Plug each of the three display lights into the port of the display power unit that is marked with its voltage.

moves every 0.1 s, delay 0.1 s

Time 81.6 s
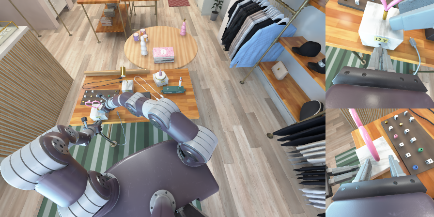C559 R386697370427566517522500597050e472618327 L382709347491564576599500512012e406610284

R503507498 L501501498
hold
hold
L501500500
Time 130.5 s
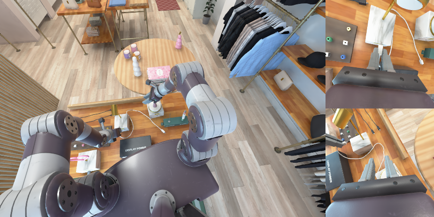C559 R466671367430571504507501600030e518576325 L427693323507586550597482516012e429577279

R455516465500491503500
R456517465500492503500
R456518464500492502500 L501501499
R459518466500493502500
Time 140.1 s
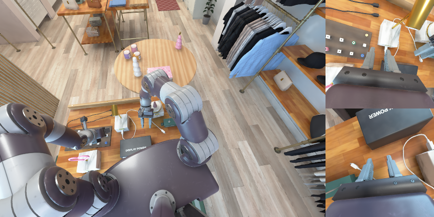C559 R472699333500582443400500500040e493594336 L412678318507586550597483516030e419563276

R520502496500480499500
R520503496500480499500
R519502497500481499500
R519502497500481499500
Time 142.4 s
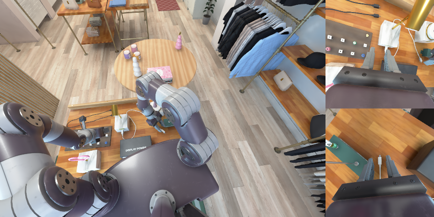C559 R499703331548582467444500417032e487592331 L412677318507586550597483516030e419562275

R502525500
R501523500
R501517500
R501512499
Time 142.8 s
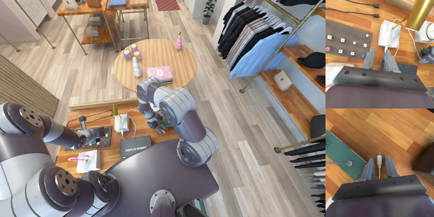C559 R499712331548582468445500417032e486600333 L412677318507586550597483516030e419562275

R501510499
R500507500
R500505500
R500506500500500500468
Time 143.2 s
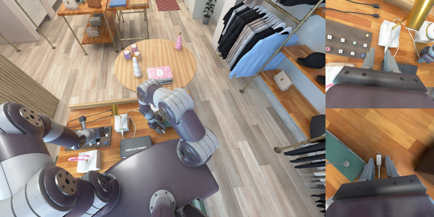C559 R499715332548582468445500417032e485604333 L412677318507586550597483516030e419562276

hold
L500501500
hold
hold
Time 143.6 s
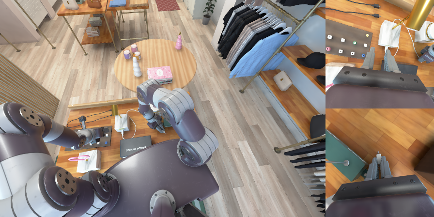C559 R499715332548582468445500417012e485604334 L412677318507586550597483516030e419562276

hold
R502495500 L503492502501503500515
R502484499501500501500 L505481505502505501500
R501471499501501501500 L507470508504509501500
R501465498501502501500 L510464512505512502500
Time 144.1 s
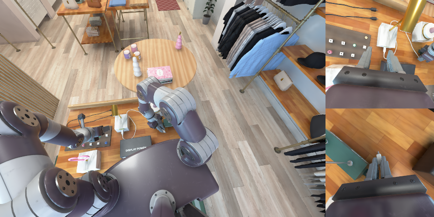C559 R499710331547583469445500417012e486600332 L413672319509585551598484511045e420559274

R501468500500503500500 L512460519506515502500
R501477502499503499500 L515460526507517502500
R501488503 L517466534507517501500
L520471541508517501500
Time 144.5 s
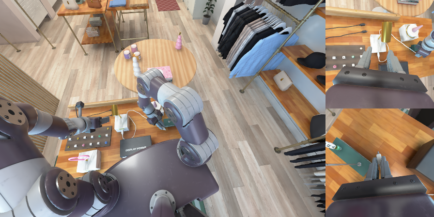C559 R499698332546583467441500419012e488588331 L417655329518581556598487488045e424548271

L522479545508517501500
L523486547508518501500
L523493548507518501500
R500501499499500500500 L524498549508517501500
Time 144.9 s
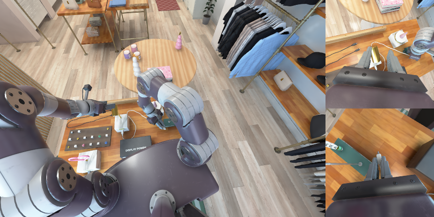C559 R499698332546582467441500419012e489588331 L426647348530576558592491463045e426547277

L525501548508517501500
L525503546508517500500
L522505540507515500500
L519505533506512500500
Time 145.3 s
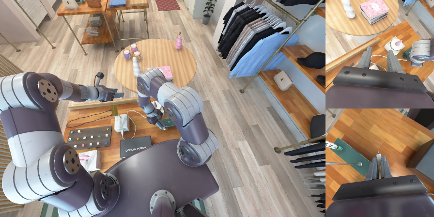C559 R499698332546582466441500419012e489588331 L435647367544571556581497441045e426555290

L515505525505509499500
L512504517504507499500
L507503509
hold
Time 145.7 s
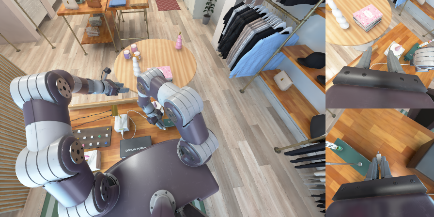C559 R499698332546582466441500419012e489588331 L441649377551567554573500431045e426562299

hold
hold
hold
hold
B494502497
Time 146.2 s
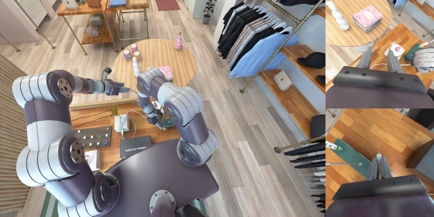C559 R499698332546582466441500419012e489588331 L441649377551567554573500431045e426563299

B485505493
B473509487
B463512482
B454516477
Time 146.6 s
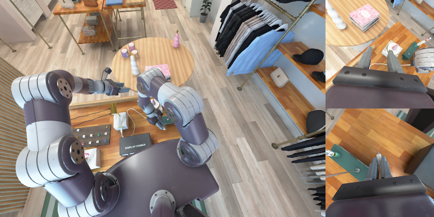C559 R499698330546582466441499419012e488588331 L441649376551567554573500431045e426562298

R501500498501500500500 B447519474
R500501500 B440521471
B437522469
B435523468
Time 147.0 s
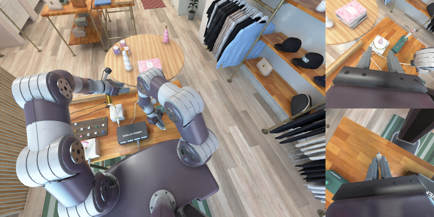C559 R499698331546582467441500419012e488588334 L441649377551567554573500431045e426562301

B436523468
B438522469
B442521471
B448518474
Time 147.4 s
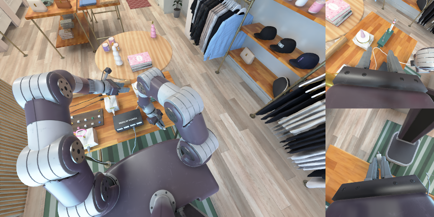C559 R499697332546582467441500419012e487588335 L441649378551567554573500431045e425563303

B455515478
B464512482
B475509488
B486505493
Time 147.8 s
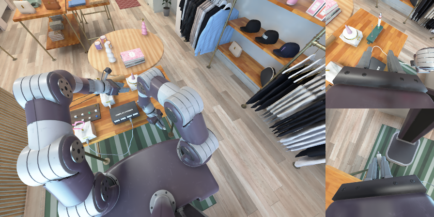C559 R499697333546582467441500419012e488588334 L441649378551567554573500431045e425563302

hold
hold
hold
hold
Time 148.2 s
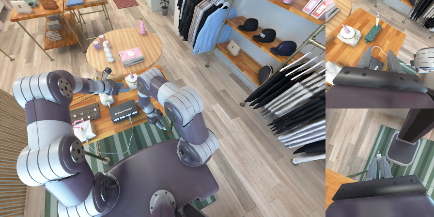C559 R499698332546582467441500419012e489588331 L441649378551567554573500431045e426563299

L501499497
hold
hold
hold
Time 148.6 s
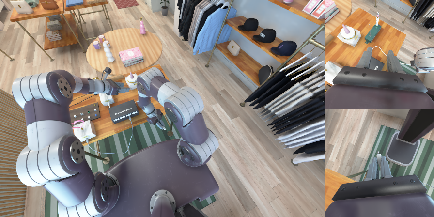C559 R499698332546582467441500419012e489588331 L441649377551567554573500431045e426563300

R498500500501503500500 L500501500500500500495
R496499500502507500500
R493499500502512500500e501493506 L501500498e500499499
R491499501503515500500
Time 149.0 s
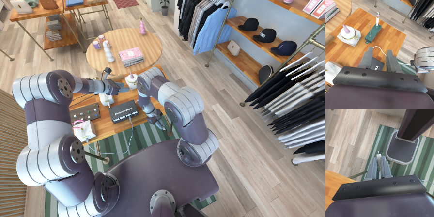C559 R498697332545583466438501422012e489587331 L441649377551567554573500431040e426563299

R490499502503517500500
R488499502504519501500
R488499502504520501500
R488499502504520500500
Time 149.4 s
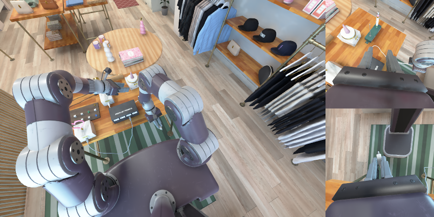C559 R493697333534585459419505442012e490586333 L441649377551567554573500431040e426563299

R488499502503520500500
R488499502503519500500
R487499503504519499500
R488499502504519499500
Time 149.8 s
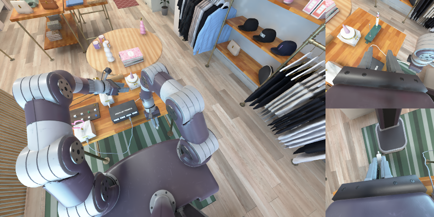C559 R488696334522587455406508468012e492585335 L441649377551567554573500431040e426563299

R488499502503520500500
R488499502503520500500
R488499503504520499500
R488499503504519499500
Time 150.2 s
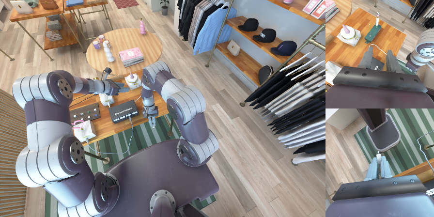C559 R483695335512588455401510493012e494584335 L441649377551567554573500431040e426563299

R488499503503519500500
R488499502503519500500
R488499502504520499500
R488499503504520499500
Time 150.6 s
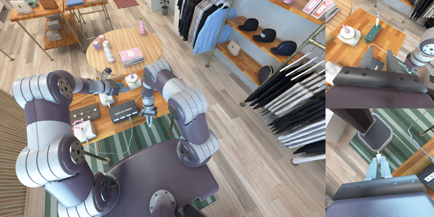C559 R478695337501591458403511521012e495582335 L441649377551567554573500431040e426563299

R489500503504519499500
R489500503503519499500
R488499503504520500500
R489499503504519500500
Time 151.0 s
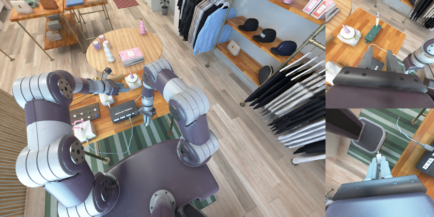C559 R472694338490593465415511552012e495580333 L441649377551567554573500431040e426563299

R489500502504519499500
R489500503504520499500
R490499503504520499500
R491499503504519499500
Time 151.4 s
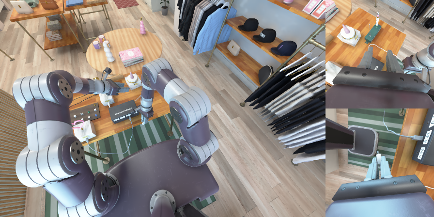C559 R468694340483595474433508574012e495578331 L441649377551567554573500431040e426563299

R490500503505519498500
R490500502504519498500
R490499502504519499500
R491500503504519499500
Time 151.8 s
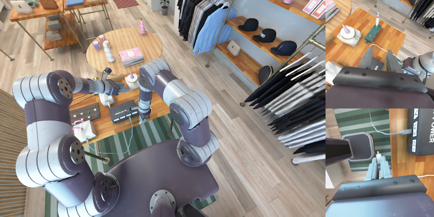C559 R463693341480597485457505590012e493576328 L441649377551567554573500431040e426563299

R492501502504519498500
R492500502504520498500
R492500502504520499500
R493500502504519499500
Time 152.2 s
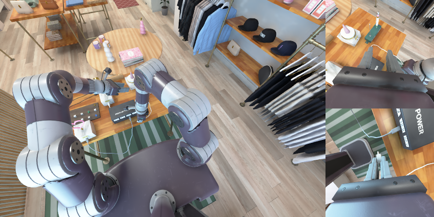C559 R460693343480598495481501598012e490574325 L441649377551567554573500431040e426563299

R493500502503519499500
R494501502503520499500
R494501501503520500500
R495501501503519500500
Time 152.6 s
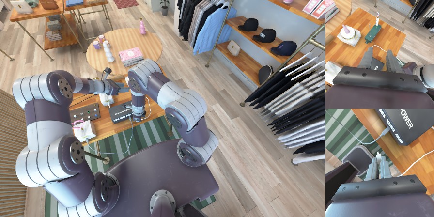C559 R456693344482598507513496599012e486573323 L441649377551567554573500431040e426563299

R495501501502519501500
R495501501502519502500
R496502501503519503500
R497502502503519504500
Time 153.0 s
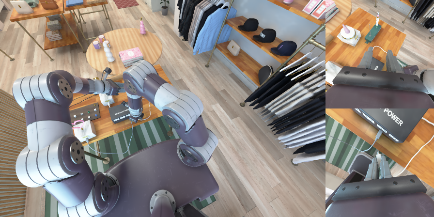C559 R454693345483598514537493593012e482573321 L441649377551567554573500431040e427563299

R497502502504519505500
R497502502504519506500
R498503502505518507500
R499503502505516508500
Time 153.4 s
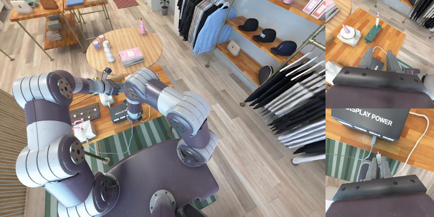C559 R452693346481595525564492576012e484575316 L441649377551567554573500431040e426563299

R500502501503510505500
R500501499501504502500
hold
hold
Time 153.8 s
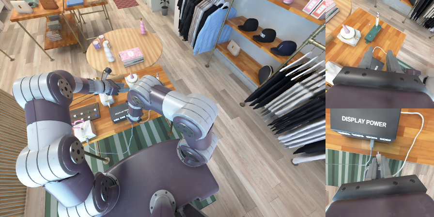C559 R451694347479593531574494567012e487579312 L441649377551567554573500431040e426563299

R501502500500501500500 L500502499
R501504501503507504500e502503496 L500507499500503500500e500498499
R500507503506513507500e507511489 L499515500500505500500e498501503
R500512503507515509500 L498525501501508500500
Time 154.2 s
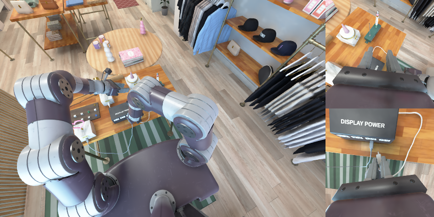C559 R451694347478591535578495562012e487579311 L441651377552567553571500430040e426563300

R501516504508515509500 L497533502501510499500
R501522504508513508500e501526491 L496540502500512499500e492518509
R501527504507510506500 L497544501500513499500
R501527503505505504500e492522502 L498545499500515499500
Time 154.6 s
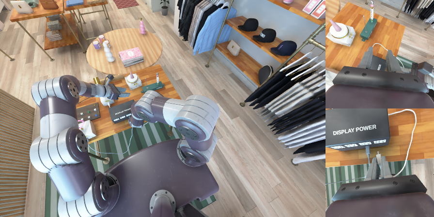C559 R451700349477585547589498546012e489590306 L439662378559567546562500421040e421575308

R502523502502502502500 L501545496500514500500
R501513500 L505539494500511501500
L507532494501507501500
L507524495500504501500
